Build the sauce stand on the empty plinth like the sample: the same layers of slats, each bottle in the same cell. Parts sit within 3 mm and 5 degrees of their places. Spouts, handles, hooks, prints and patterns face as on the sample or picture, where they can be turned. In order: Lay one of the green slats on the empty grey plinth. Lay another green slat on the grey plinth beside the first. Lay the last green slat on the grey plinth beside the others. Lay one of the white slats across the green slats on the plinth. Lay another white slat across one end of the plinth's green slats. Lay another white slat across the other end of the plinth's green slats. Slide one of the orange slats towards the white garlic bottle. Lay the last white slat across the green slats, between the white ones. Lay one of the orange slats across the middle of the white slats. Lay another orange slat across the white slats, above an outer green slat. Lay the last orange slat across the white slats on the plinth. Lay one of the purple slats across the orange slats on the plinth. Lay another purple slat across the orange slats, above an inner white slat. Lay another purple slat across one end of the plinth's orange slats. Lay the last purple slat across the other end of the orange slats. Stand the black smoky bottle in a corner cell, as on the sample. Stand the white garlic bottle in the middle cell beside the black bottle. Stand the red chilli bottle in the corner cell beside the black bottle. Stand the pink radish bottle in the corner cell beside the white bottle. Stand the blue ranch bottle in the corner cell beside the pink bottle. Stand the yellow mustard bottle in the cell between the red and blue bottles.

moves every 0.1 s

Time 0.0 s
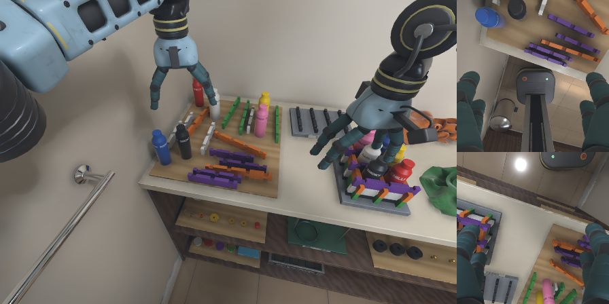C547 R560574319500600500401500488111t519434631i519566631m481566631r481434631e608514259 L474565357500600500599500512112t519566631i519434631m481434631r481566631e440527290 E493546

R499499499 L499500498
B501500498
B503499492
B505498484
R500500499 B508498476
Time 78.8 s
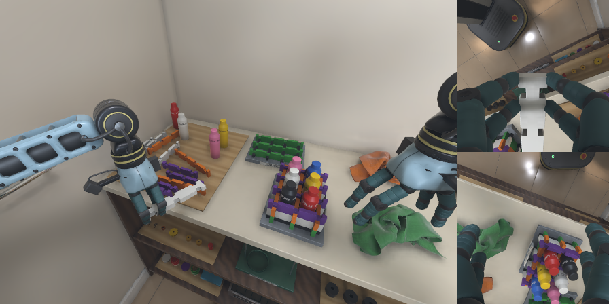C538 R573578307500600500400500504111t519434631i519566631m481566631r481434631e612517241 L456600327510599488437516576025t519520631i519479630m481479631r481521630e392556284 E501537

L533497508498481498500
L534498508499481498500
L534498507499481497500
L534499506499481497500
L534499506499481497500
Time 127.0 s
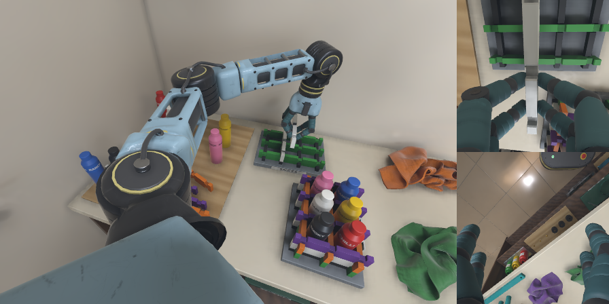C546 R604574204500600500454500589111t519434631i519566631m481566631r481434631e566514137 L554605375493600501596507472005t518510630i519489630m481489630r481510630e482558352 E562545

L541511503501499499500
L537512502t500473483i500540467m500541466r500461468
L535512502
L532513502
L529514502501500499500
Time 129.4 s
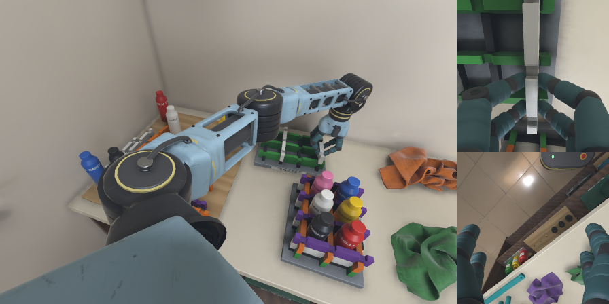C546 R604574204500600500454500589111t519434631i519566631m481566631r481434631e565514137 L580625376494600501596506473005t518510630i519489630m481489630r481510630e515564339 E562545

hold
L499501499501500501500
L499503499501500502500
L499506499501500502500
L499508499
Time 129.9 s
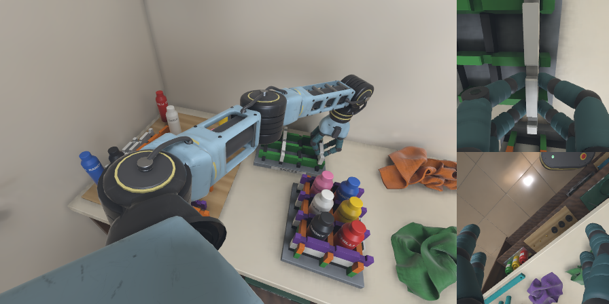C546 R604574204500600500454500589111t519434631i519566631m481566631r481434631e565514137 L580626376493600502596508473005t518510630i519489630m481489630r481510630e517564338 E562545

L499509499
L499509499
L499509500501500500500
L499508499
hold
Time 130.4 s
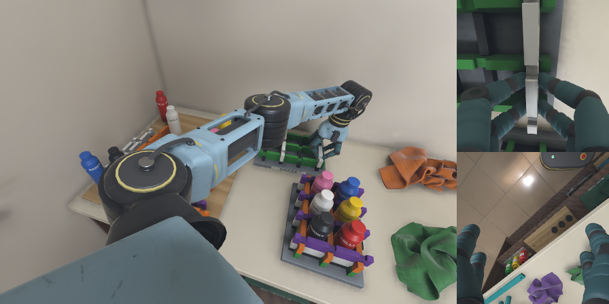C546 R604574204500600500454500589111t519434631i519566631m481566631r481434631e565514138 L580630377492600503596509473005t518510630i519489630m481489630r481510630e519566337 E562545

L498504499
hold
hold
hold
Lt500486493i500524487m500524486r500477487
Lt500499500i500499500m500499500r500499500
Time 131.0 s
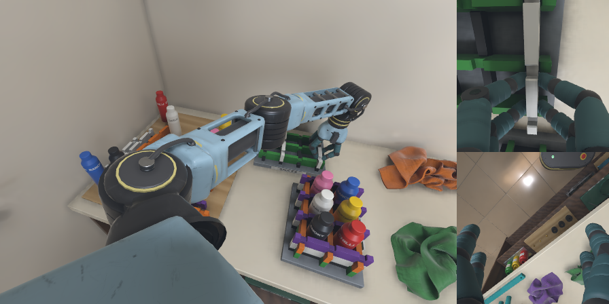C546 R604574204500600500454500589111t519434631i519566631m481566631r481434631e565514138 L580630377492600503596509473006t518511630i519489630m481489630r481511630e519566337 E562545

Lt500502500i500498500m500498500r500502500
Lt500503500i500496500m500496500r500503500
hold
Lt500502500
Lr500501500
hold
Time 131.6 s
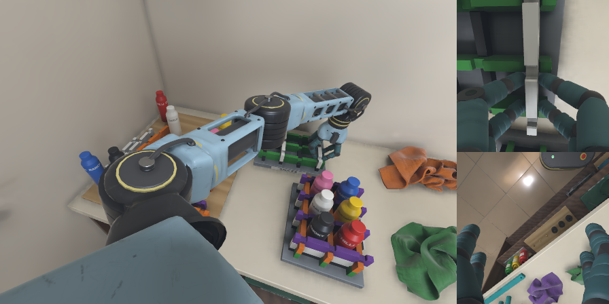C546 R604574204500600500454500589111t519434631i519566631m481566631r481434631e565514138 L580631377492600503596509473013t518514630i519485630m481485630r481514630e518566337 E562545

L499496500t500501500
L499489500t500501500
L498476499
L495461499i500501500r500501500
L490450500t500501500i500500501m500499500r500502500
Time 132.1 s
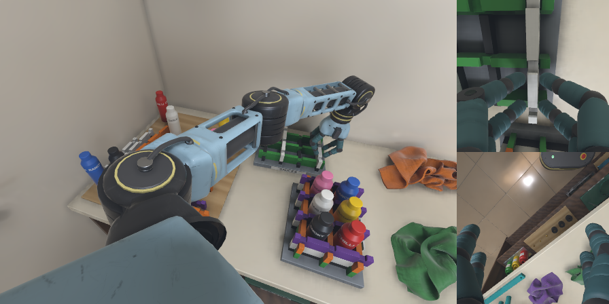C546 R604574204500600500454500589111t519434631i519566631m481566631r481434631e565514137 L580624377492600503596509473014t518515630i519484630m481485630r481515631e516564338 E562545

L484443502t500502501i500499501
L477446504499500500500i500498501m500498501
L470453505t500502501r500501501
L464464507
L459473508499501500500r500501500
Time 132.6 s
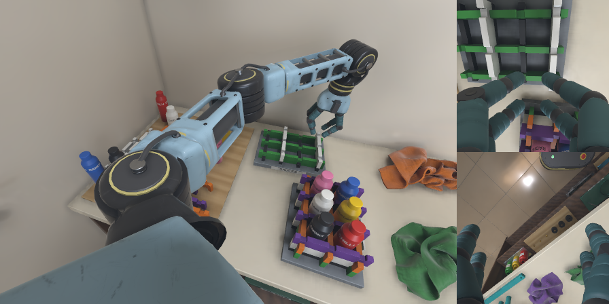C546 R604574204500600500454500589111t519434631i519566631m481566631r481434631e565514137 L571603379493600503596508473018t518517631i519483631m481483631r481517631e505556346 E562545

L455481509
L451488509
L448494510499500500500
L445497511499501499500
L443498512
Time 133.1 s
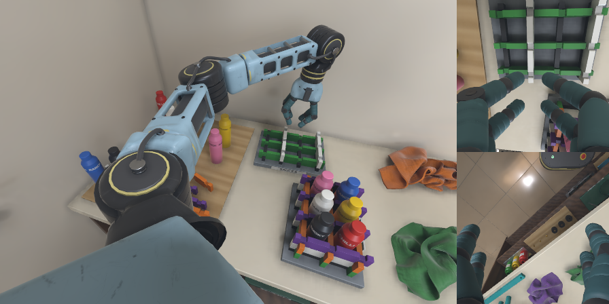C546 R604574204500600500454500589111t519434631i519566631m481566631r481434631e566514137 L551598383494600503596507472018t518517631i519483631m481483631r481517631e485555352 E562545

L440499512
L438499512
L436499513499500500500
L434498513499501500500
L432499513499501499500
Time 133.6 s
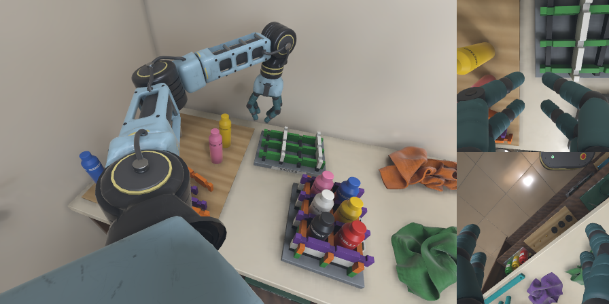C546 R604574204500600500454500589111t519434631i519566631m481566631r481434631e566514137 L525598389495600502595505471018t518517631i519483631m481483631r481517631e462555351 E562545

L431498514
L430498514
L430498514500501500500
L430498514
L430498514500501499500e466499481
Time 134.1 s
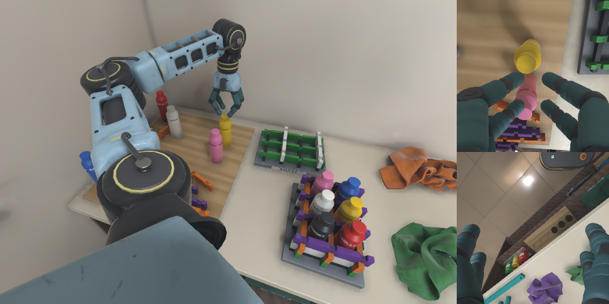C546 R604574204500600500454500589111t519434631i519566631m481566631r481434631e566514138 L496597396496600502595504469018t518517631i519483631m481483631r481517631e442553344 E562545

L430498514
L431499513499501499500
L432499513
L434499513
L436498512500500500500
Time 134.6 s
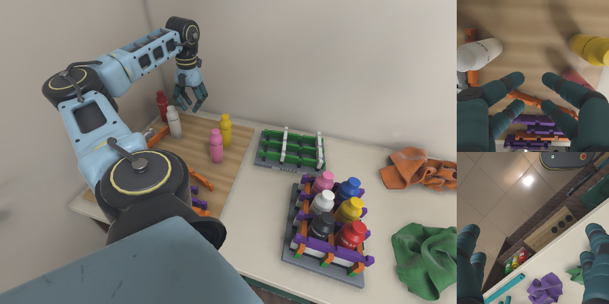C546 R605574204500600500454500589111t519434631i519566631m481566631r481434631e566514138 L467597403498600500595502468018t518517631i519483631m481482631r481517631e431553336 E562545

L438498512500501500500
L440498511
L442499511
L445501510501500500500e499502501
L449505510
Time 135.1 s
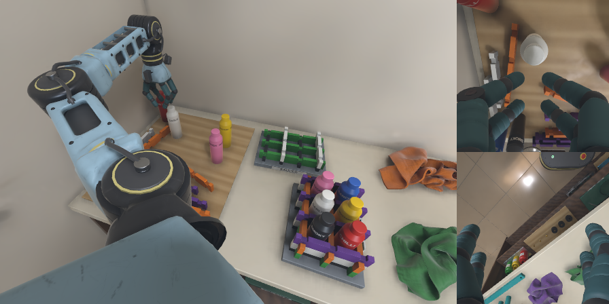C546 R605574204500600500454500589111t519434631i519566631m481566631r481434631e566514138 L442597408499600500595501467018t518517631i519483631m481482631r481517631e429552334 E562545

L453511509500501499500
L458519508
L463527507
L469534506
L477537505
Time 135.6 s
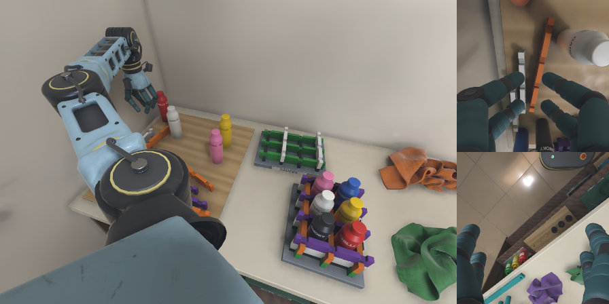C546 R605574204500600500454500589111t519434631i519566631m481566631r481434631e567514138 L424607412501600499594499466018t518517631i519483631m481482631r481517631e432554337 E562545

L484538503
L490536502
L494533500
L496530500
L498526499
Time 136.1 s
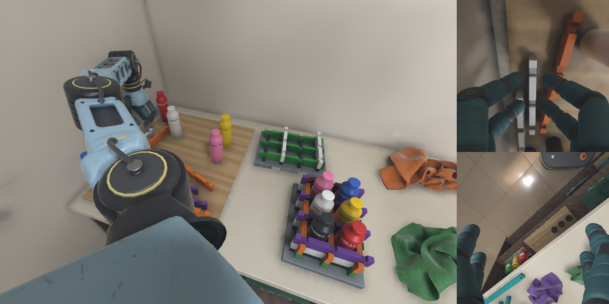C546 R605574204500600500454500589111t519434631i519566631m481566631r481434631e566514138 L419622413500600499594500467018t518517631i519483631m481482631r481517631e436557339 E562545

L499521499
L499514499
hold
hold
hold
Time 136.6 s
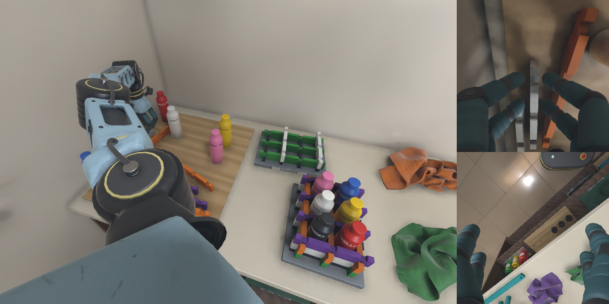C546 R605574204500600500454500589111t519434631i519566631m481566631r481434631e566514138 L419628414500600500594500466018t518517631i519483631m481482631r481517631e438559341 E562545

hold
hold
hold
L501499498
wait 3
L500503498
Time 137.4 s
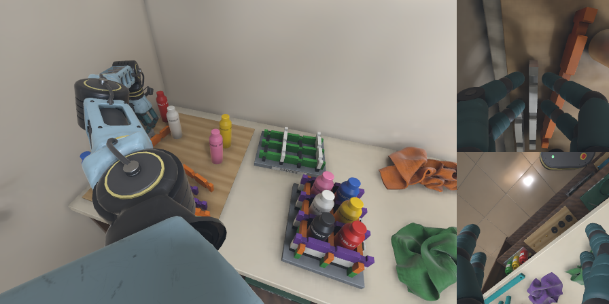C546 R605574204500600500454500589111t519434631i519566631m481566631r481434631e566514138 L419628413500600500594500466018t518517631i519483631m481482631r481517631e437559340 E562545

L501507497
L501513497e500507498
L500516497
L500515498
L500511499
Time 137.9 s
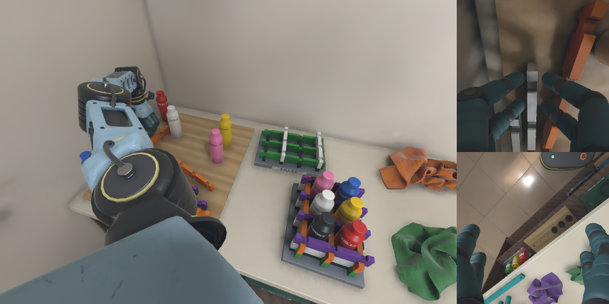C546 R605574204500600500454500589111t519434631i519566631m481566631r481434631e566514138 L420634413500600500594500467018t518517631i519483631m481482631r481517631e438561341 E562545

L500506499
hold
hold
hold
hold
Lt500495500i500505500m500505500r500496500
